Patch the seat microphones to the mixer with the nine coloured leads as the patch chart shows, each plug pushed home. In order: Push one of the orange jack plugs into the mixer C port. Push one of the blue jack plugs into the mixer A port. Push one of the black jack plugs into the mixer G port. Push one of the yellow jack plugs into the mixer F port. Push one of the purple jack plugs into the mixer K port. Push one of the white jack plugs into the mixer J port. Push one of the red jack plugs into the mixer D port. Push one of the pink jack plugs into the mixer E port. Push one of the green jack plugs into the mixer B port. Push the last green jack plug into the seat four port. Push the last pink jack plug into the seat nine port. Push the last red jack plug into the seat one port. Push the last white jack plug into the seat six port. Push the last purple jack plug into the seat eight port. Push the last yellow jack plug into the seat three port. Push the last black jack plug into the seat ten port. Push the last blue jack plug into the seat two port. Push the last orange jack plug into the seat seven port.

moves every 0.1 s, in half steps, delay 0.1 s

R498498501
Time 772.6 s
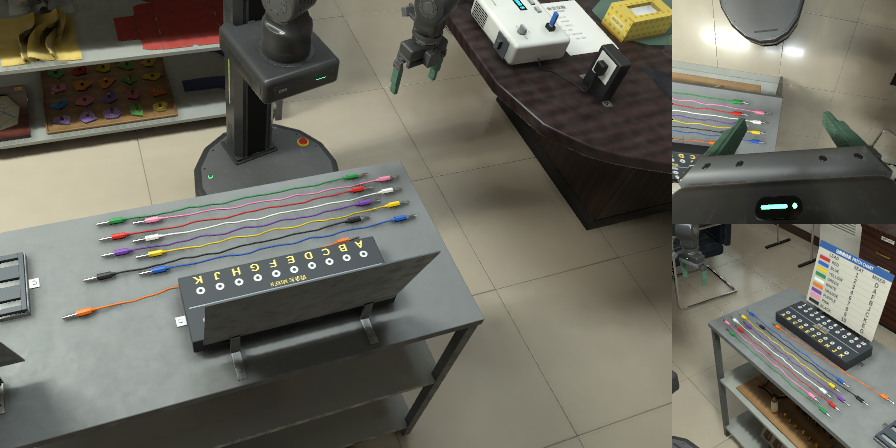C552 R580748554500600500585500553110e528642614

B501497498
B505488493
B510476487
B514464480
B518455474
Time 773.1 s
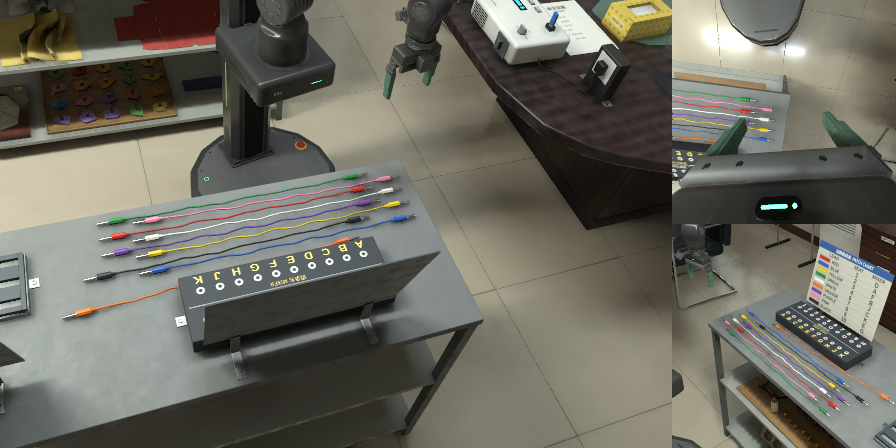C552 R574748546500600500586500551110e524642609

R497500499 B521448470
B522443468
B522440466
B522440466
B522444468
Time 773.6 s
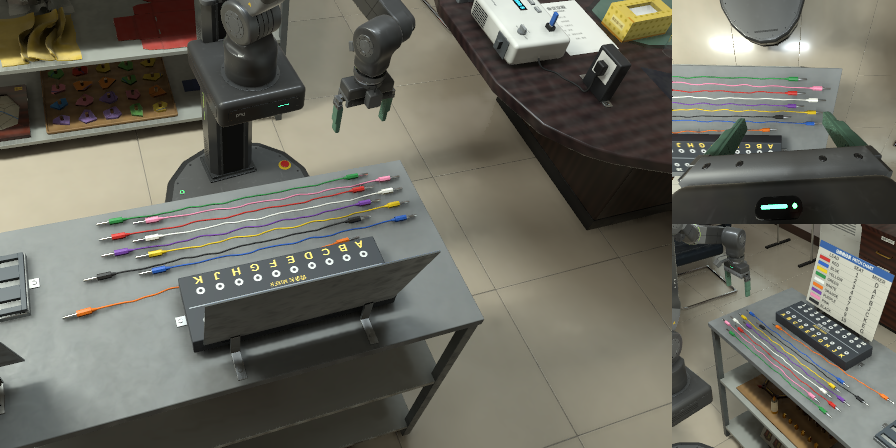C552 R541748512500600500592500540110e501642582

B520450472
B517458476
B513467481
B508479487
B503491495
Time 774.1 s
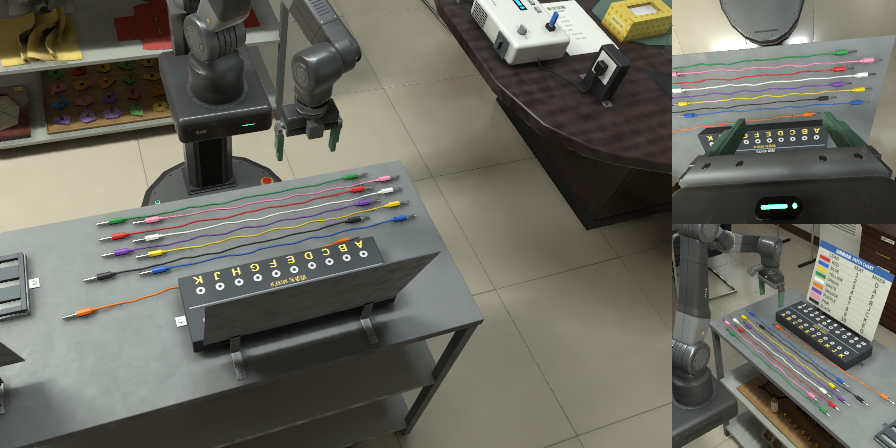C552 R513748488500600500595500532110e477642560

hold
hold
hold
hold
hold
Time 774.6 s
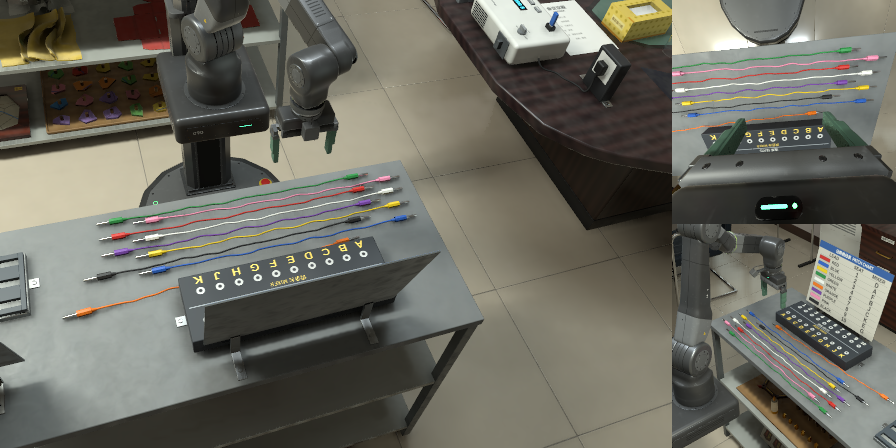C552 R512748488500600500595500532110e475642558

hold
R506484483500508500460
R514468463500518500460
R521458447500526500460
R525450440500530500500
R527442435500534500500
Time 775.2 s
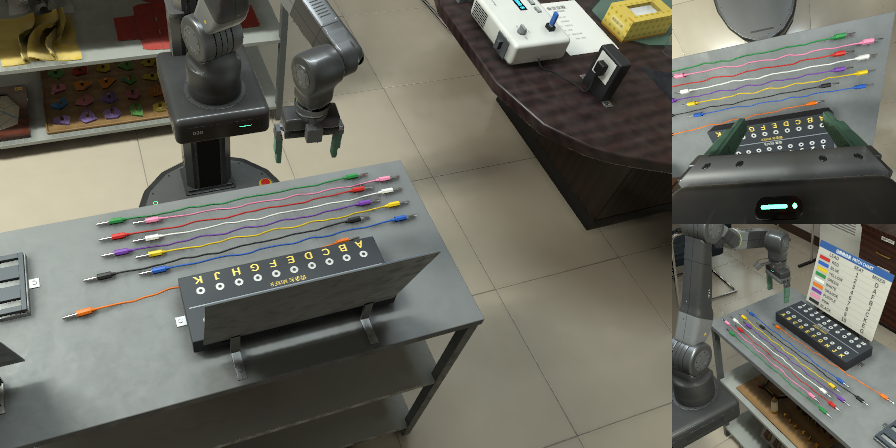C552 R515743481500600500598500520110e477644555

R528438432499536498460
R529432434499536498460
R526428439498536501469
R524426450498534501500
R521426460500532500500
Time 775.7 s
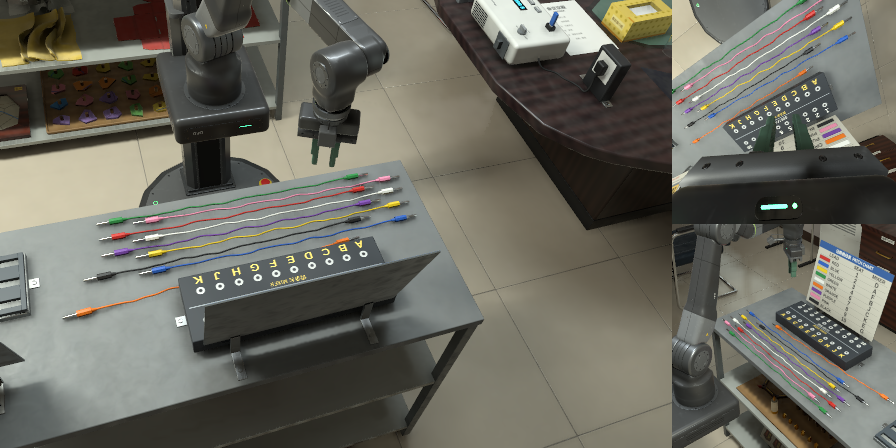C552 R523725463500600500599500487022e483649544

R515434467500528500500
R512448474500522500500
R506470487
R501488497499504498500
hold
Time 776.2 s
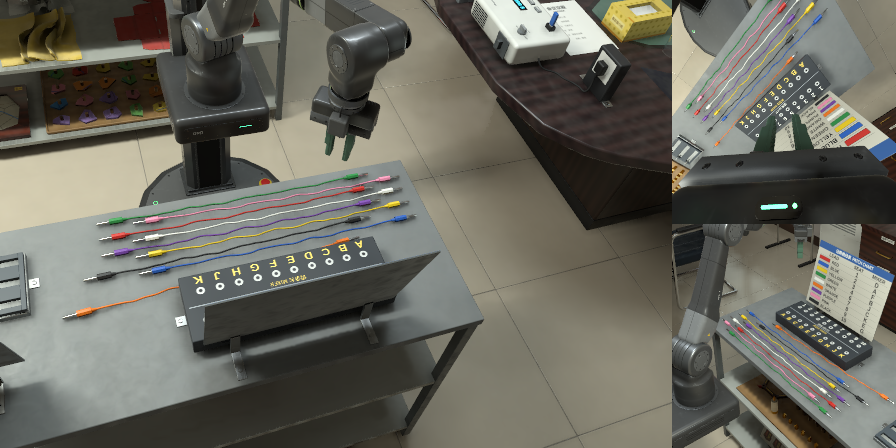C552 R527711454500600500594500466022e487653538

hold
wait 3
R497498503
hold
hold
hold
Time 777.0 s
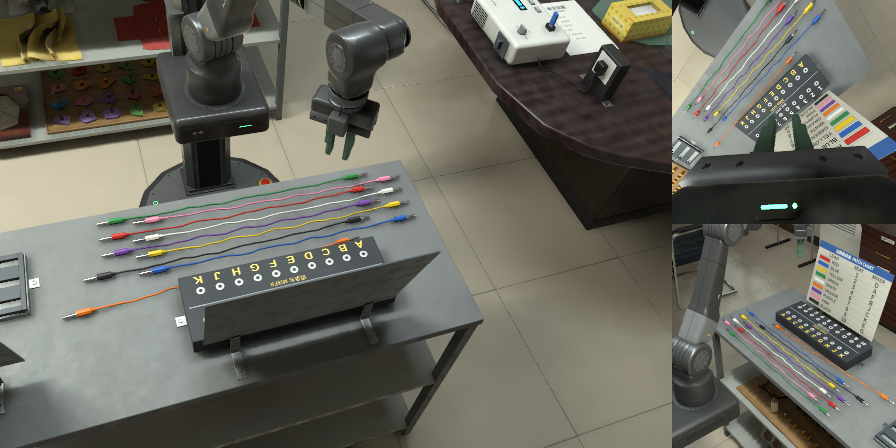C552 R527710454500600500594500465022e487653538

R499500503
R499508503e502510499
R499518503e502520499
R498526501e502532499
R498534501e502538499
R497544503e500542500
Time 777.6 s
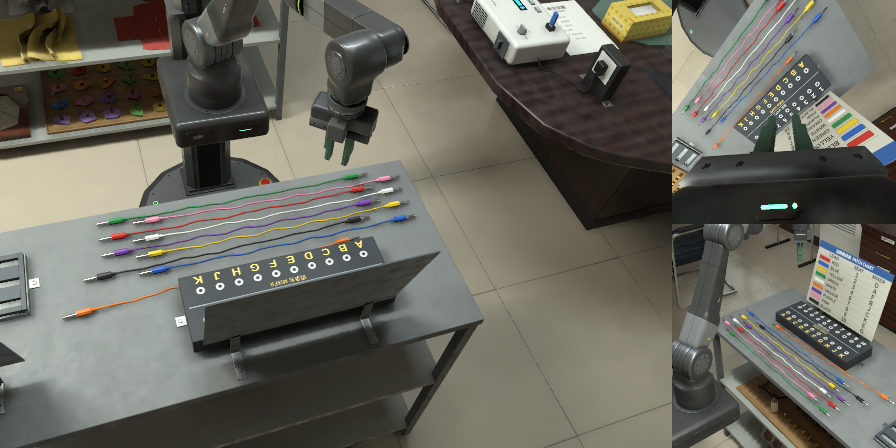C552 R527715454500600500594500465022e487657538

R497552503e500544500
R499548503e502544499
R498542501e502542499
R498538501e502542499
R498540501e502542499
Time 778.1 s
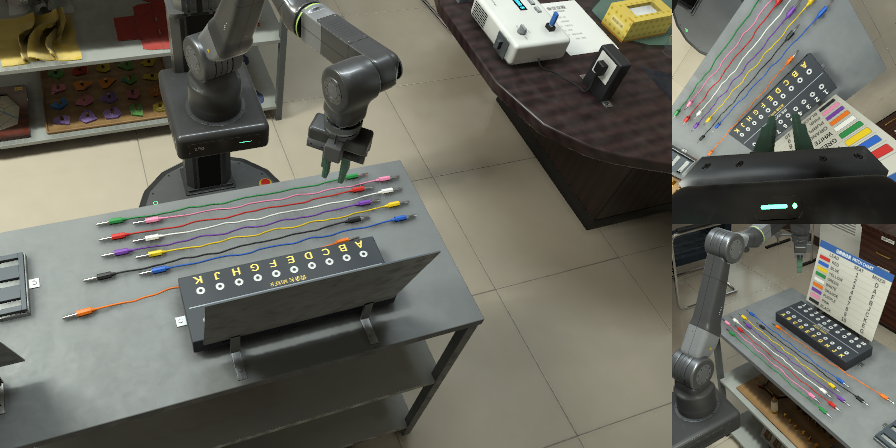C552 R527728454500600500594500465022e487668538

R499542503e502542499
R499540503e502542499
R499538503e502542499
R498538501e502542499
R498540501e502542499
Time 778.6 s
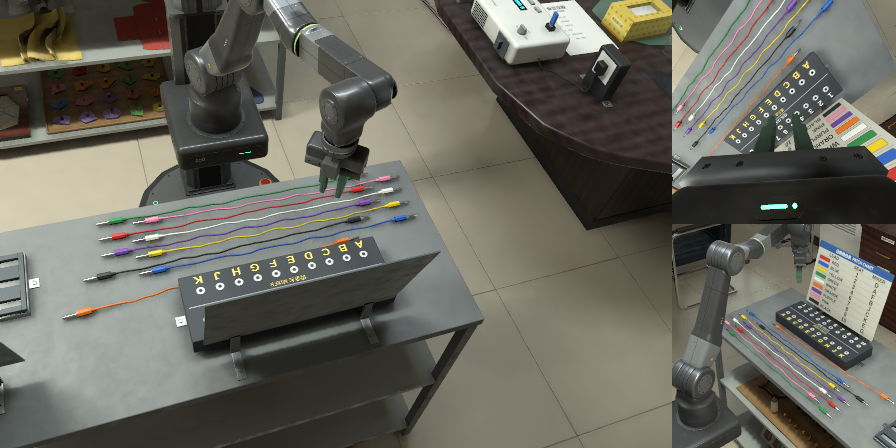C552 R527740454500600500594500465022e487679538

R498538501e502542499
R499540503e500542500
R499540503e500542500
R499538503e502542499
R498536501e502542499
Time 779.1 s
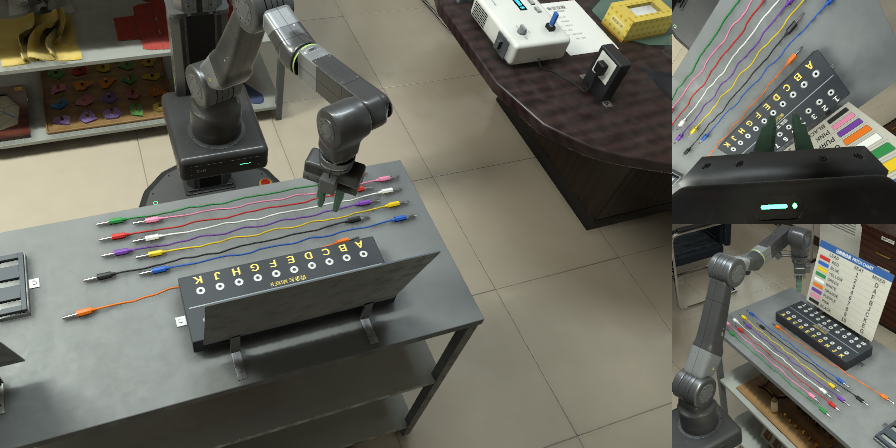C552 R527751454500600500594500465022e487690538

R498540501e502542499
R496540501e500542500
R499540503e500542500
R499538503e502542499
R498540501e502542499
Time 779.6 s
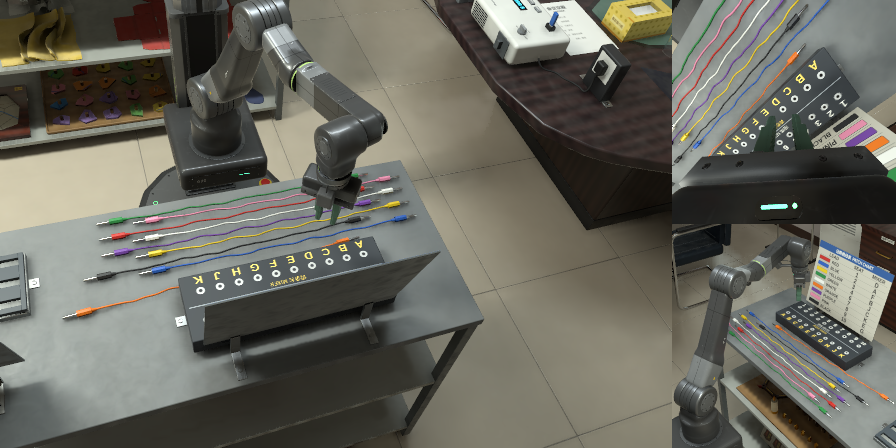C552 R527762454500600500594500465022e487702538

R498538501e502542499
R498530501e502542499
R499518503e502534499
R499508503
R499502503
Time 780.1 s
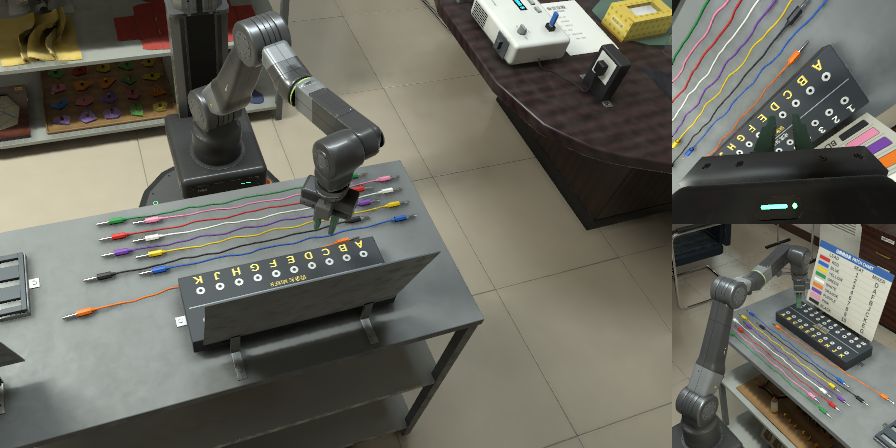C552 R527770454500600500594500465022e487712538

hold
hold
R499502503502502499497
R507504514509510497500
R516508526516522492500
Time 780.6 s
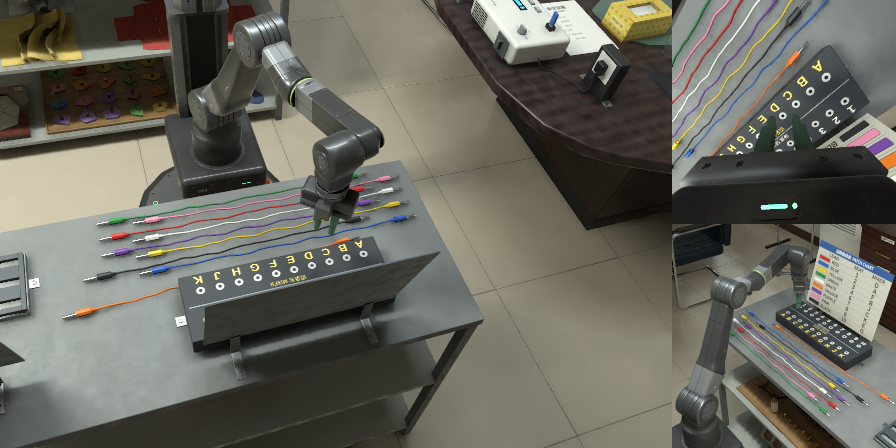C552 R527770455501600501593500464022e487712538

R522512530521528488500
R522512530522528485500
R522512530520528484500
R520510531520528484500
R520510531519526482500
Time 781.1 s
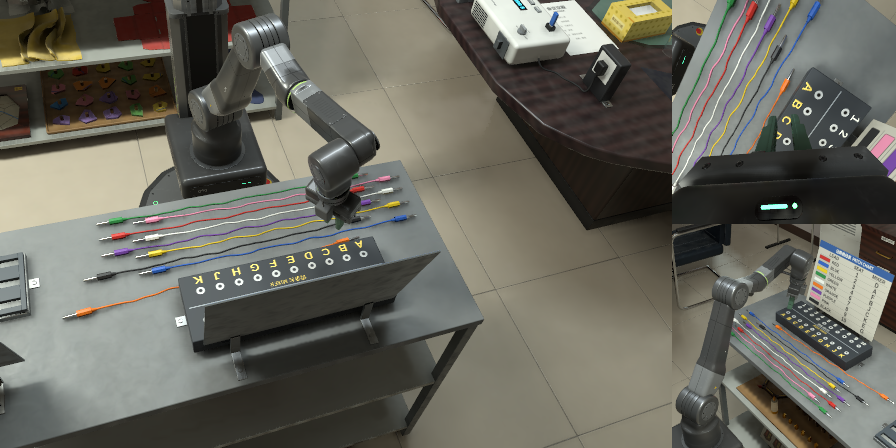C552 R533774463515597518581498441019e486713537

R521512528518526480500
R519514529516528481500
R519516527516528479500
R518520525514528480500
R515522522513528478500
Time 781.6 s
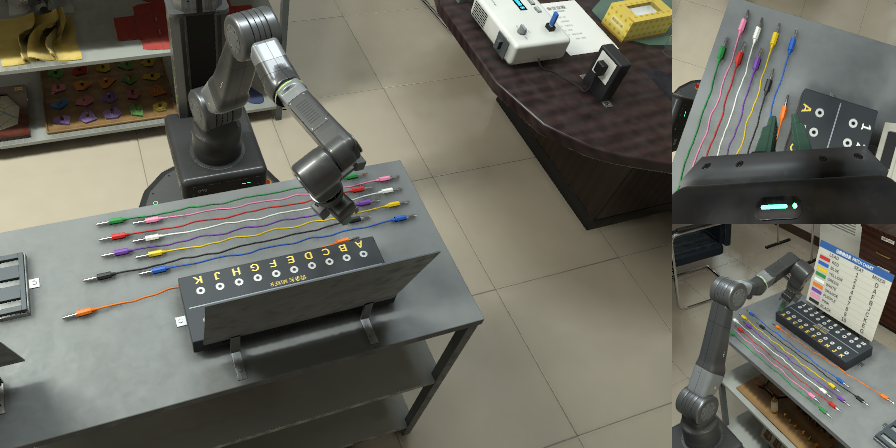C552 R539778470538589526563496422019e482710539

R511528519511528479500
R507530514509528478500
R505534509509528478500
R501534504508528476500
R499538503505524479500
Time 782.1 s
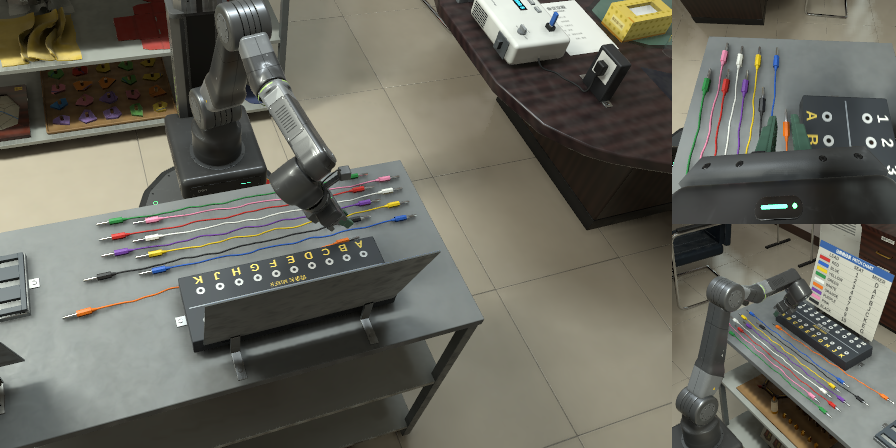C552 R542786473561576521539494408019e477707543

R498538501503518484500
R498534501502510493500
R499528503501504497500
R499514503
hold
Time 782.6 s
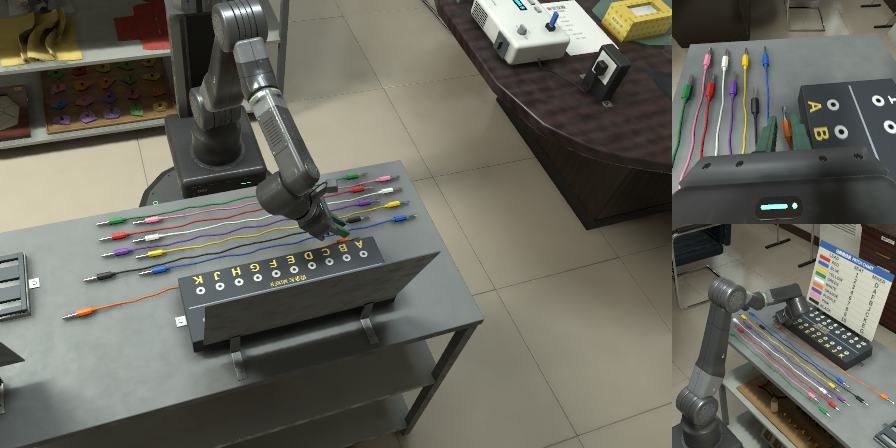C552 R542795474570569515528493404019e475707542

hold
hold
R498514494500496500500
R496530489500494500500
R495534491500496500500
R497528499
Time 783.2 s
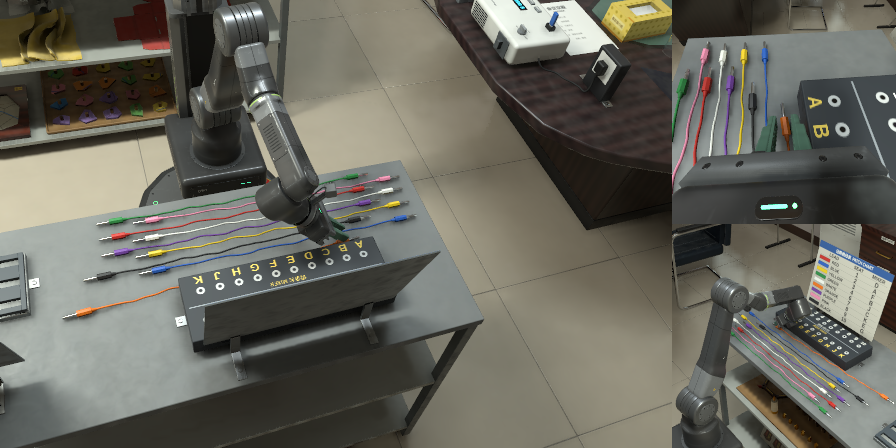C552 R542799472570570517530493405019e476709539

R499520503
R501516502
hold
hold
R499498503500500500481
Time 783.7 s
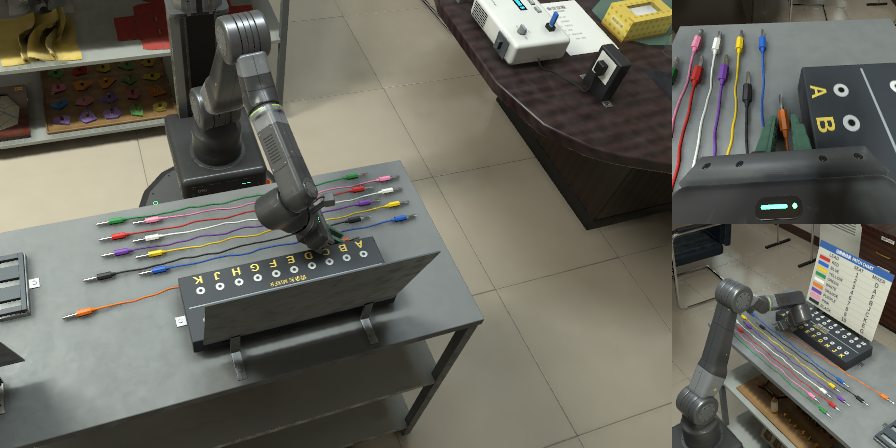C552 R542804472570569517531493405019e477710536

hold
hold
hold
hold
hold
hold
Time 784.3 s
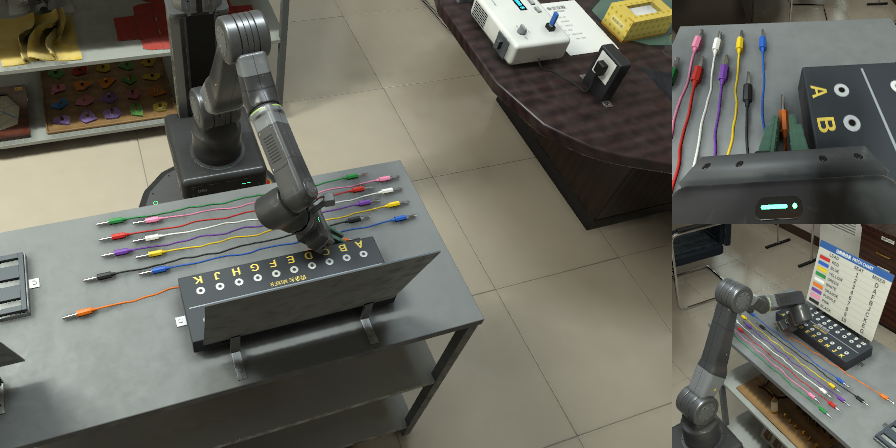C552 R542804472570570517531493405013e477710536

hold
R496480500
R494464500498498501500
R493464503495490510500
R495476504494480519500
R495480504492474524500
R493482505490474525500
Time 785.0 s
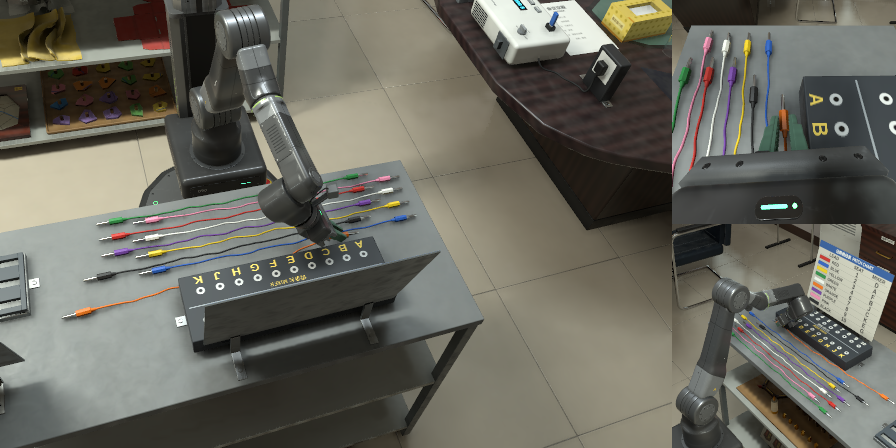C552 R540798472563575520538493408013e477709539

R491482505488474524500
R491482505487474522500
R493482505487474522500
R493482503485474523500
R491482503484474521500
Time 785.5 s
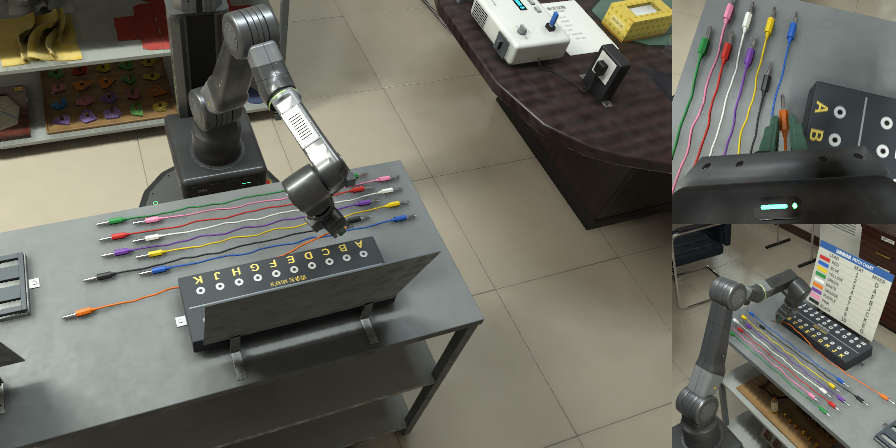C552 R539793473539589524561495421013e481710540

R489482504482474520500
R488480502482474520500
R489480504482474520500
R487482505479474518500
R484482504478474517500
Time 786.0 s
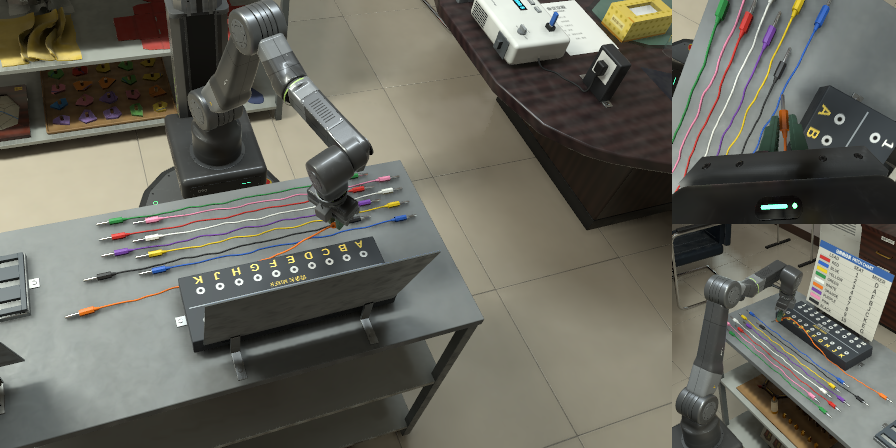C552 R536788473517597516579496439013e484709544

R486482503478474515500
R486482503478474515500
R484482504477474513500
R482482504474474512500
R482482504474474510500
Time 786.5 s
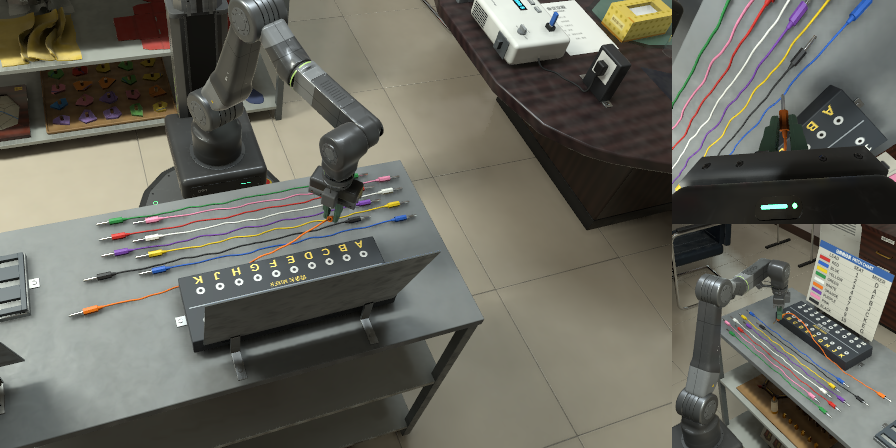C552 R532784474501600497592498460013e483706552

R482482504474474510500
R480484503475474507500
R482482503474474505500
R483482495472474506500
R487486488472474504500
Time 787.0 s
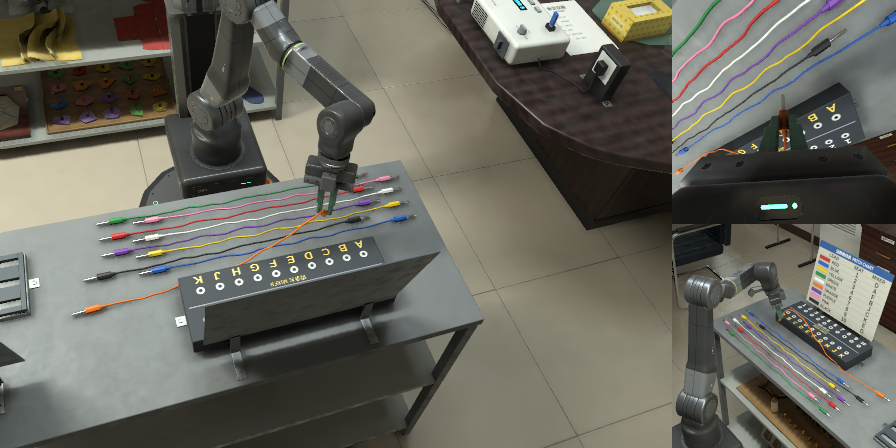C552 R528780475497596473599499484013e477701562

R492490479473474502500
R497494475472474500500
R501498474474476499500
R503500473473476497500
R503504473473474495500
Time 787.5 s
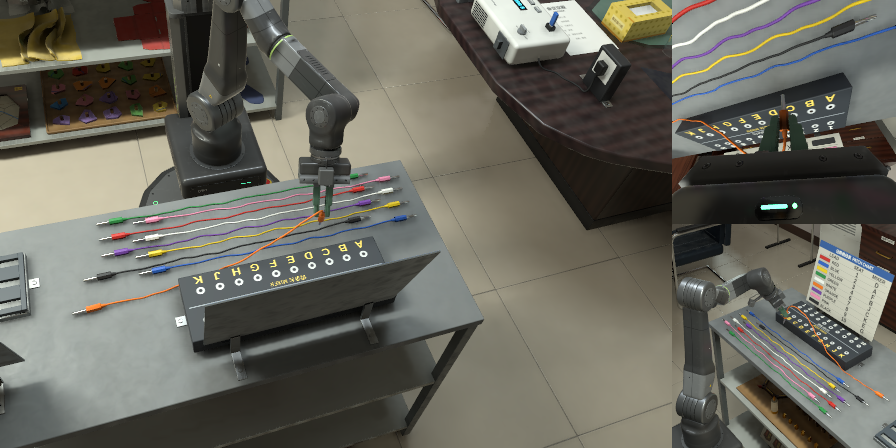C552 R526778469504586450600500509013e471699568

R505504473473474495500
R507504467475476495500
R511506462479480495500
R515508454488488496500
R517510449
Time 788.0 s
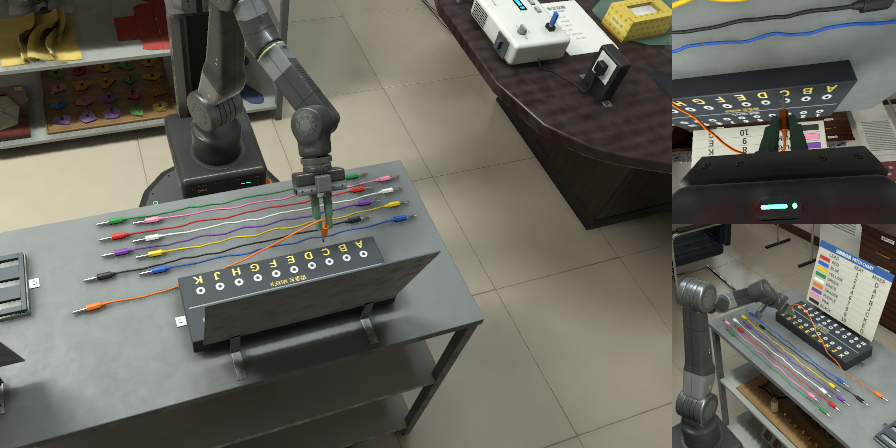C552 R529779460520572434595501530013e470699568

R515510454
R509506467
R505502483
hold
hold
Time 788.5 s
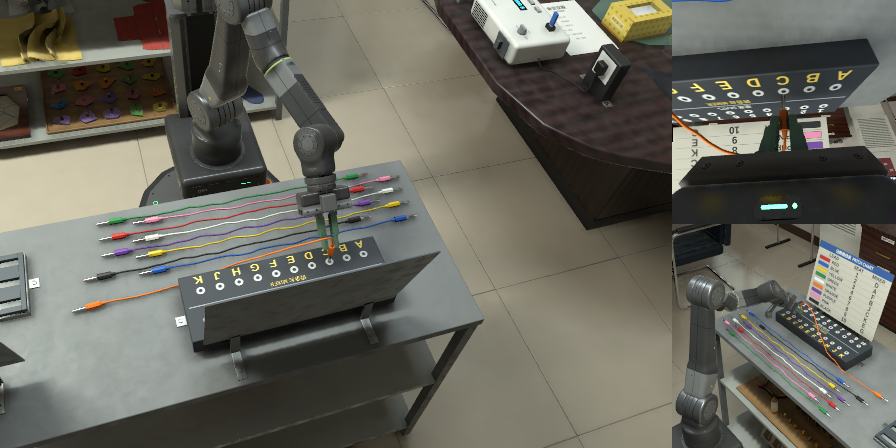C552 R532781450522571433595501532013e475702560

hold
R499500503
R497502503503500501500
R497504503
R499506503
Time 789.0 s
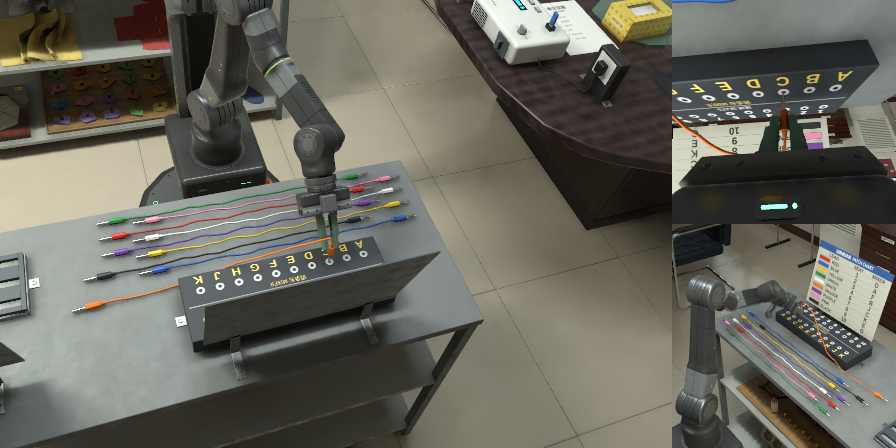C552 R532782450522572434595501532013e475702560

R499508503
R500506500
R498504501
R498502501
hold
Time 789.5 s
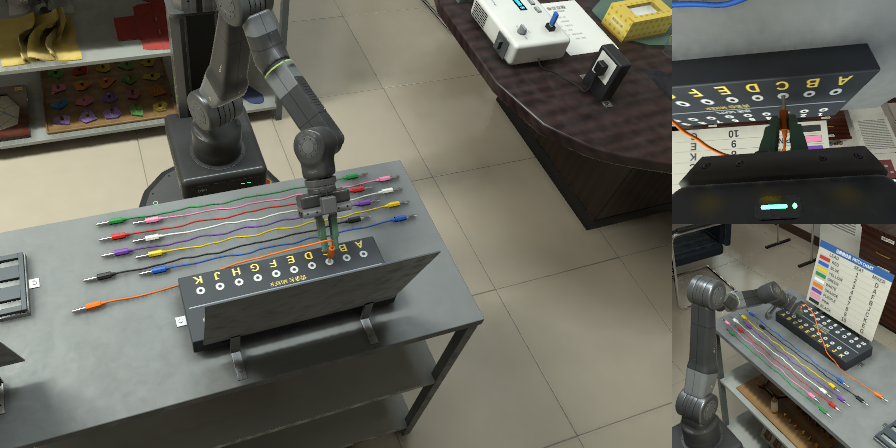C552 R532784450522572434595500532013e476702559

hold
hold
hold
R497498499
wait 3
R497506499
R498514501
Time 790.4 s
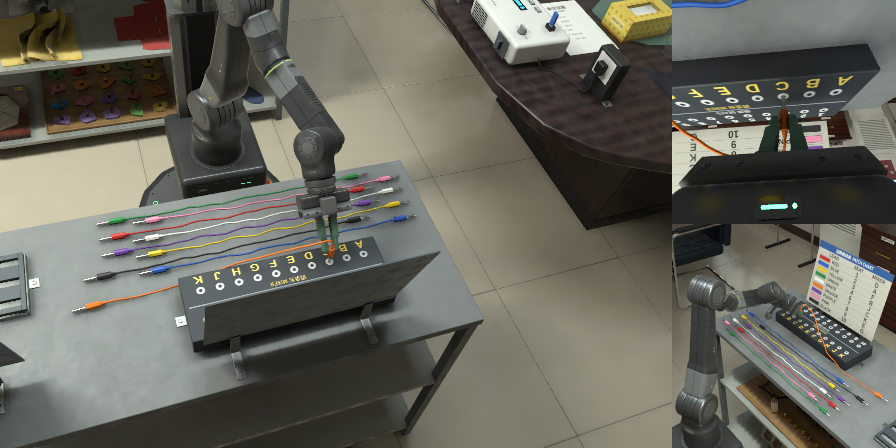C552 R532784450522572434595500532013e476702559

R496526501
R496532501
R496540500
R496540500
R496536500
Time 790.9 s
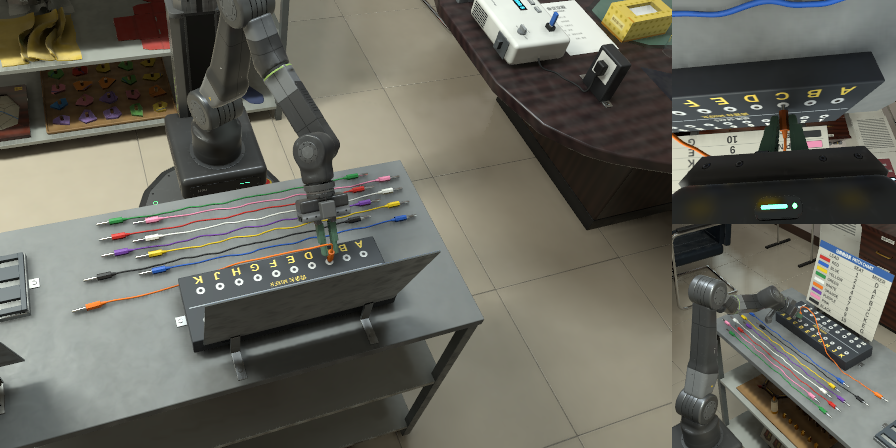C552 R532788450523571433595500533014e477702557

hold
R496504500
R496494500
R496492500
hold
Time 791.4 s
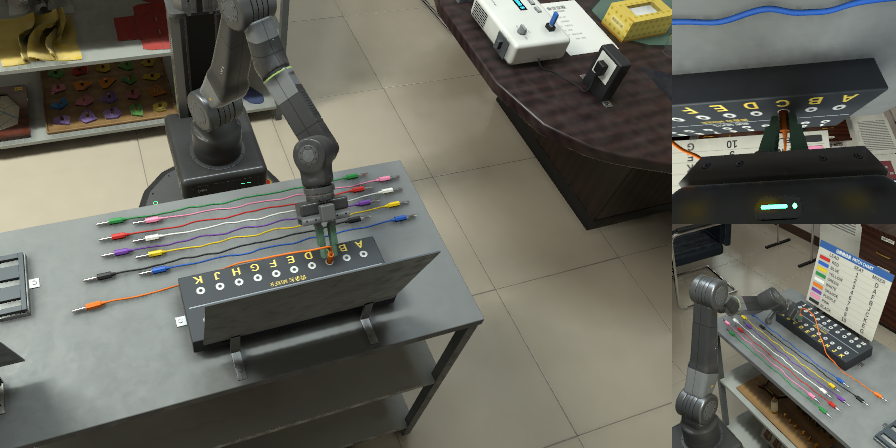C552 R532790450522572434595500532013e478703557

hold
R496492500498502501510
R496492500498502501509
hold
hold
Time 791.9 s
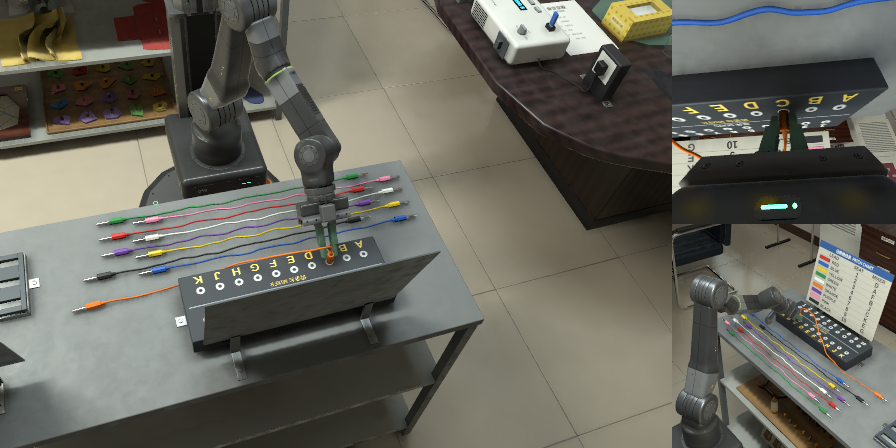C552 R532790450522573435595500532013e478703557

R496494500
hold
hold
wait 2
R495484515
R490470529502498499500
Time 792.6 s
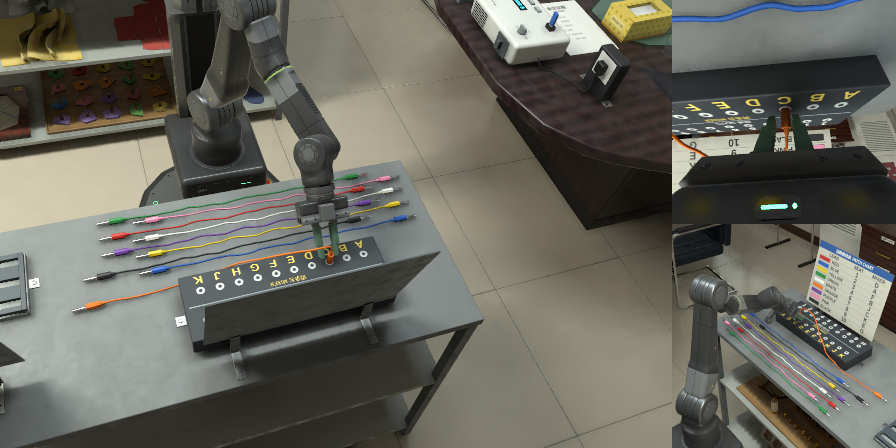C552 R532789450521572434595501531022e477703557

R484458542508490504500
R479456548515482507500
R479460557522476509500
R475468560525474510500
R467474555524472512500
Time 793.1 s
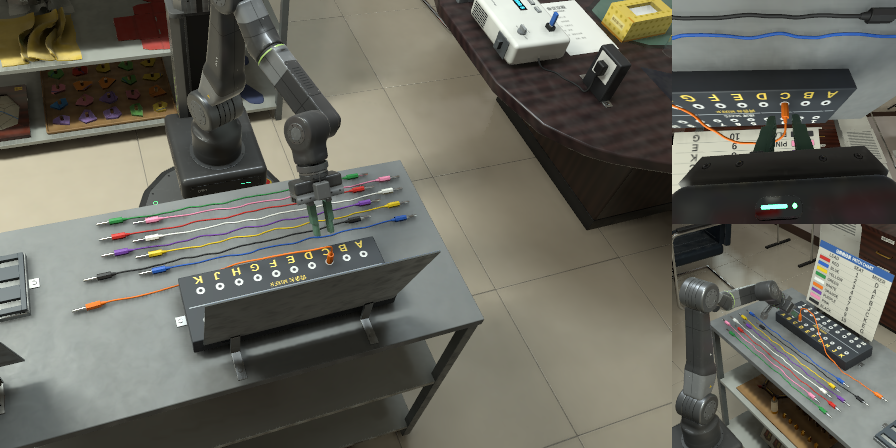C552 R528780461525579444591501542022e469699567

R455478545525472514500
R440486527523472517500
R431492509523472517500
R426494496521474518500
R425496487520474518500
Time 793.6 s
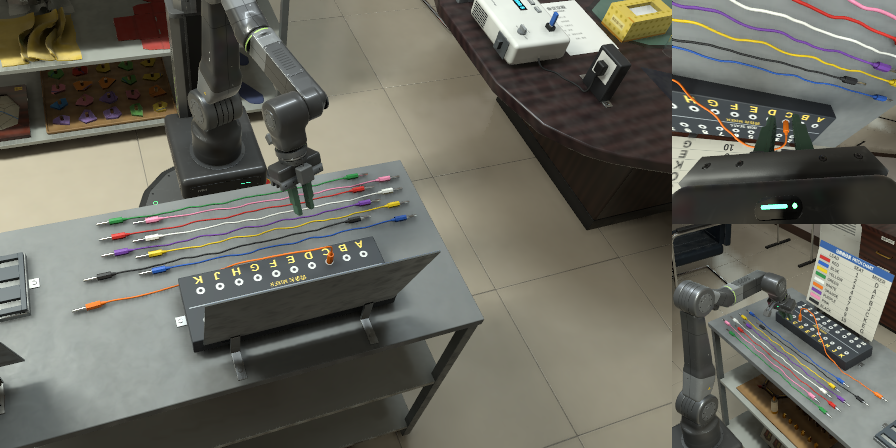C552 R515775471525592469577501564022e463698571

R425498483520472520500
R427498480519472523500
R428500480517474523500
R428500480515474522500
R430498477513474523500
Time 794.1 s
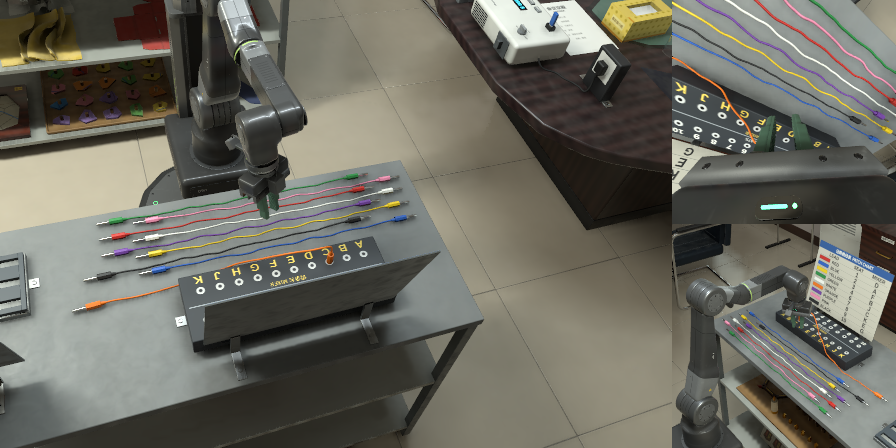C552 R495774466513599491558500581022e465700560

R431498476513474525500
R431500476512474526500
R431500476509474524500
R431500476509474524500
R433502476508474527500
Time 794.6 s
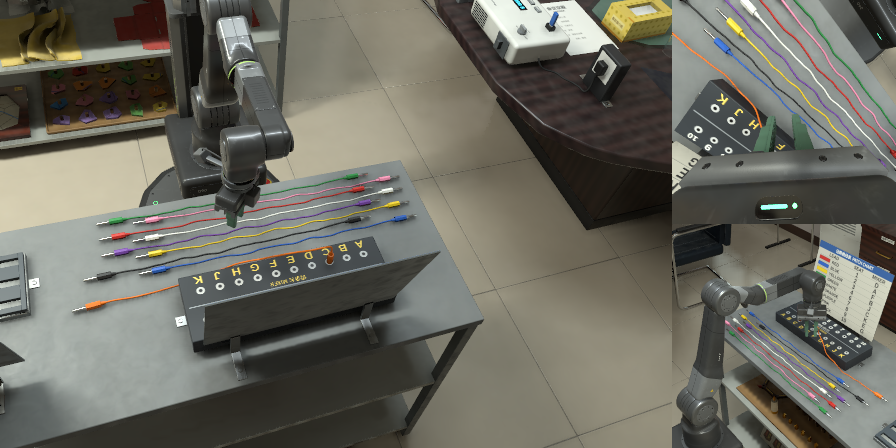C552 R477774460492600503536500593022e467703549

R431502476506474528500
R433502476505472526500
R434504478503472526500
R434506478502474527500
R434508478500474528500
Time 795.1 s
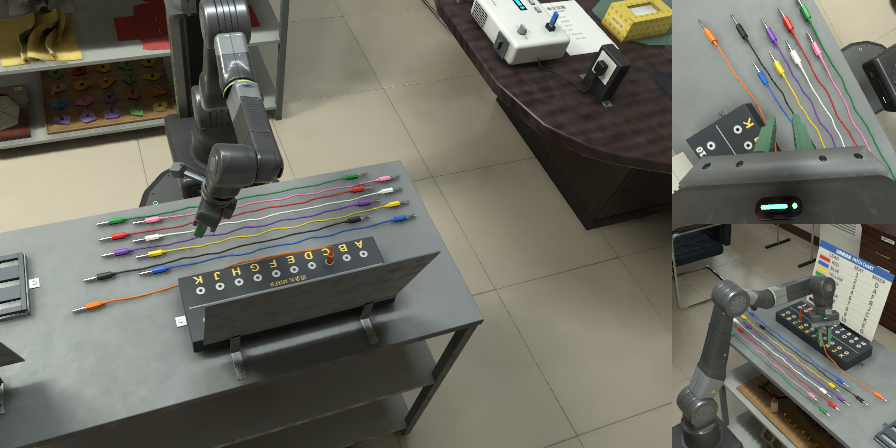C552 R458775453467594504511500599022e467706541

R436512477500474528500
R439518478498472529500
R441526479497472527500
R453538483495472525500
R465550487493474526500
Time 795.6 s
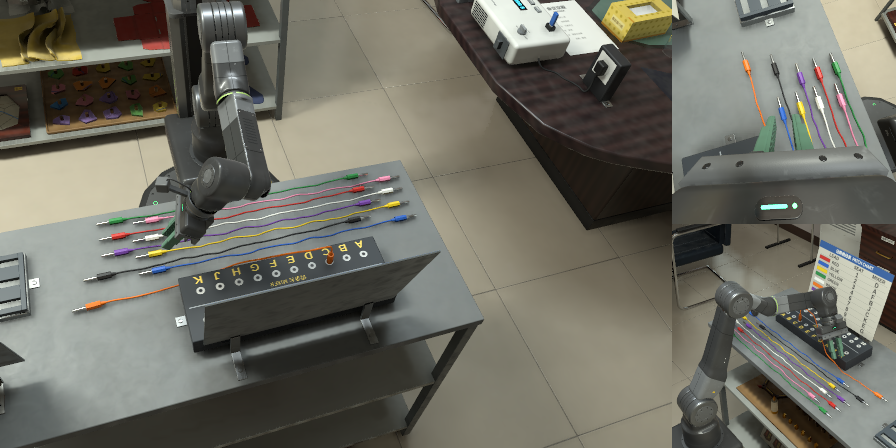C552 R441780447445583493486499599022e466707539

R481554494493478522500
R493554498495482517500
R500544500
R501532502
R501516502498500501500
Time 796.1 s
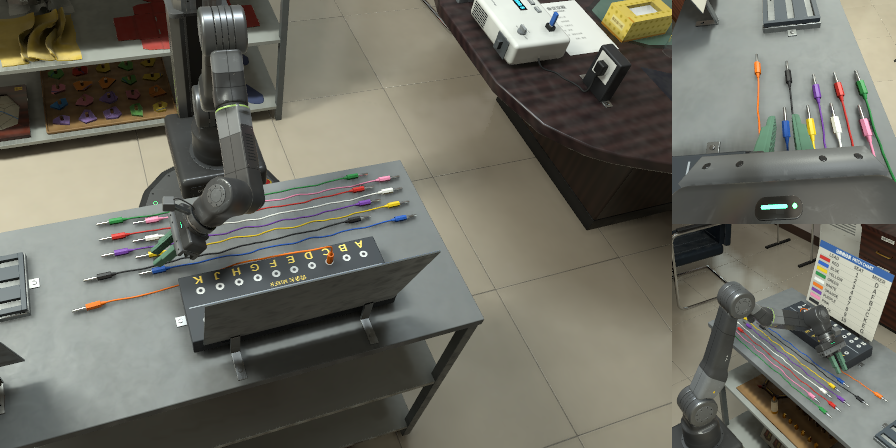C552 R437793444434572479469499595022e466708537

hold
hold
hold
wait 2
R501498504
hold
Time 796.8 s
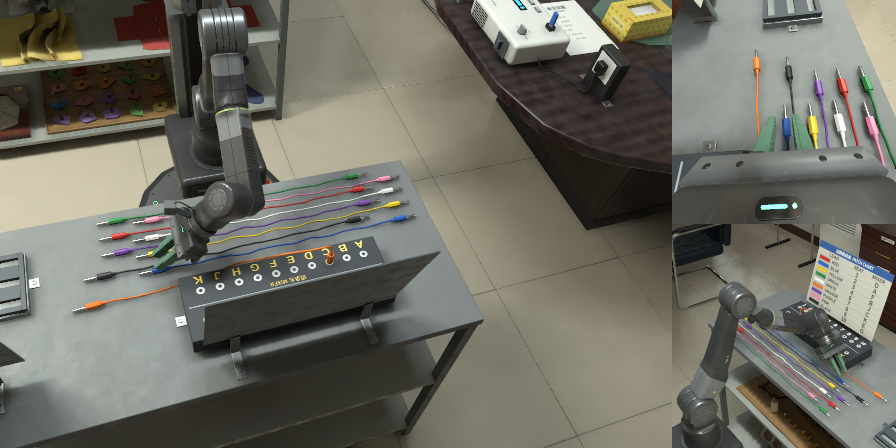C552 R437796444434572479469500595022e466709536

hold
hold
R501514504500498500500
R502528506
R500532506500498500500
R500528504
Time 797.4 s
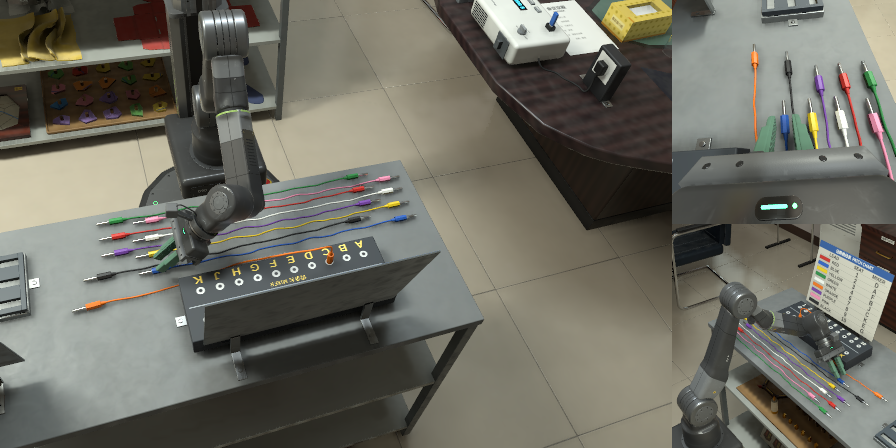C552 R437800445434572478468500595022e467709535

R499522503
R501516502
R501508502
hold
hold
R499500503500500500478
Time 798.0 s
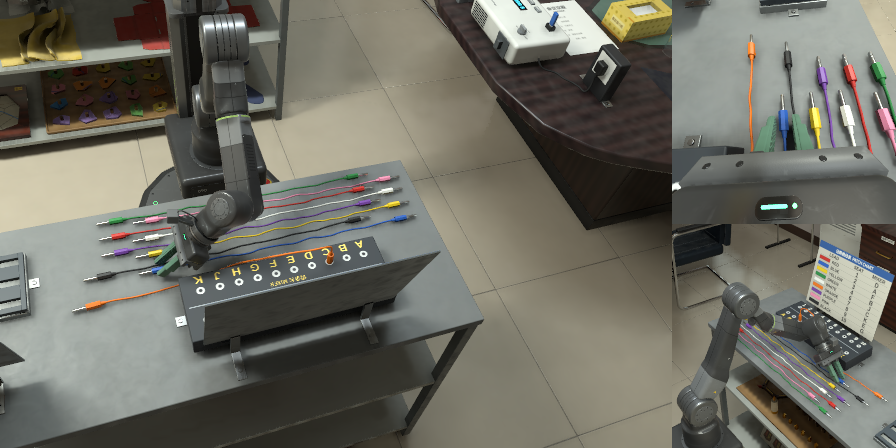C552 R437804445434572478468500595022e467710533

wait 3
R500500500
hold
hold
R503482501
R503462501499502498500
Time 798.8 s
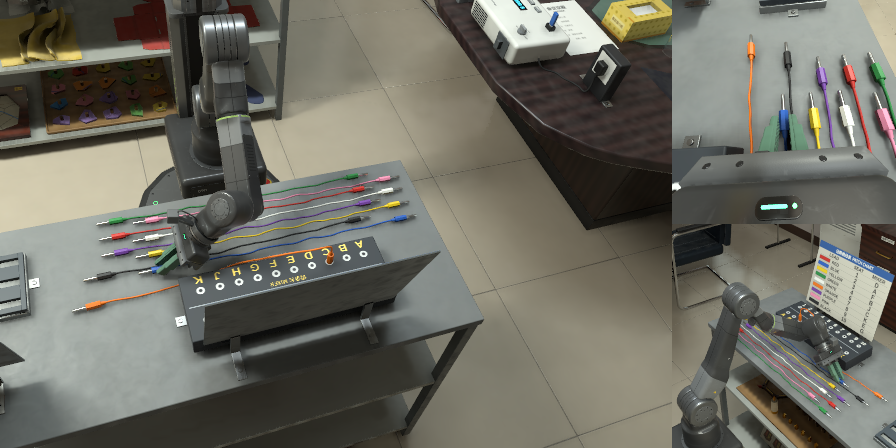C552 R437804445434572478468499595014e467710533

R502442506502510489500
R503434509506520481500
R508428510506524476500
R512428510505526475500
R520428514505528473500
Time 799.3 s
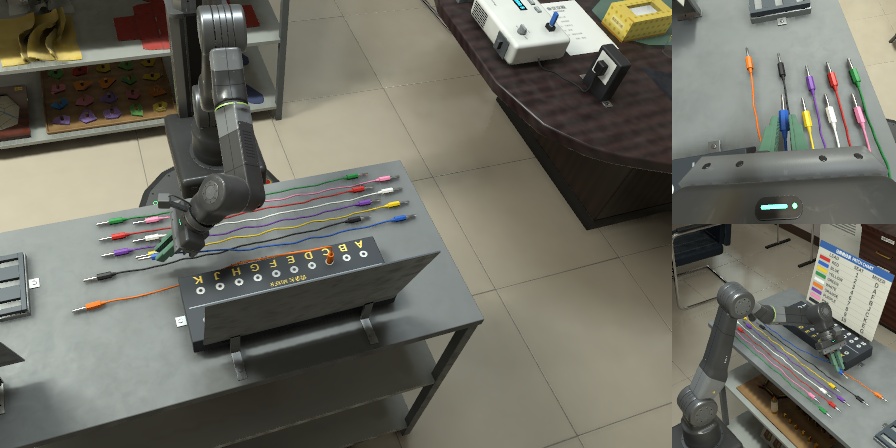C552 R438790446441580487479500598014e465708538

R530434519503528473500
R544444522501526474500
R557454526501526474500
R566466529498526473500
R571478529498528473500
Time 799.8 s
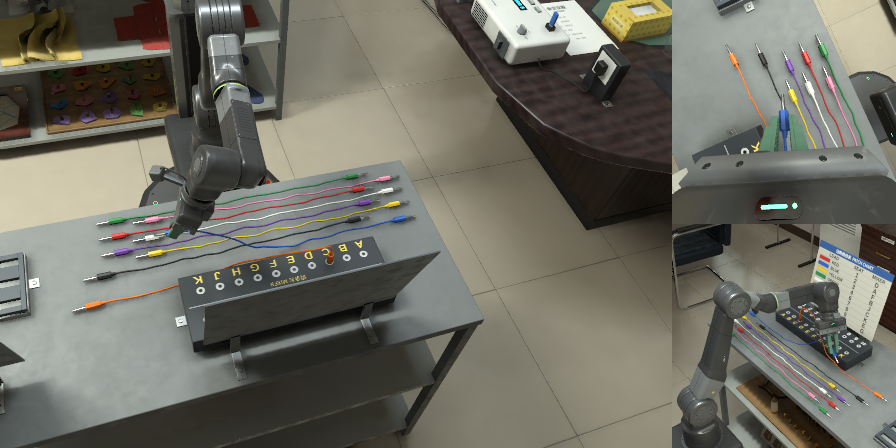C552 R448774451462592501504500600014e465706541

R573486530497528474500
R578492531497526474500
R578494531494526472500
R579498530492526473500
R579502530490528474500
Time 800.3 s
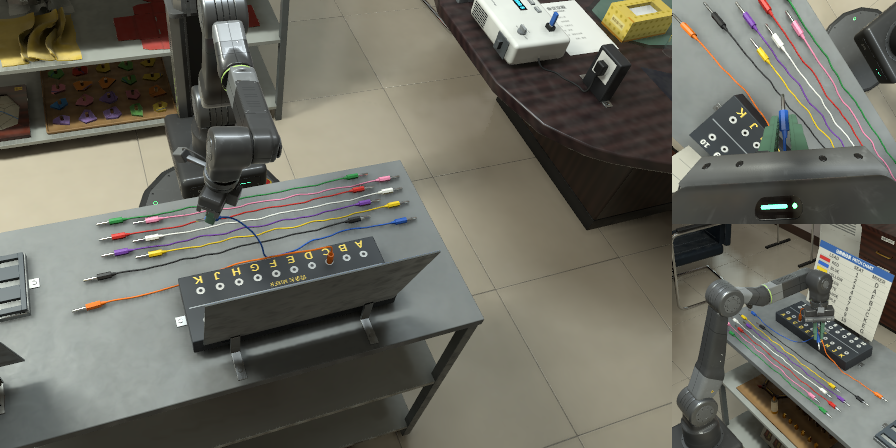C552 R468770459486599504529500596014e465704548

R579502530488528474500
R577504529488526474500
R579506528487526475500
R581506528485526476500
R581506528485526478500
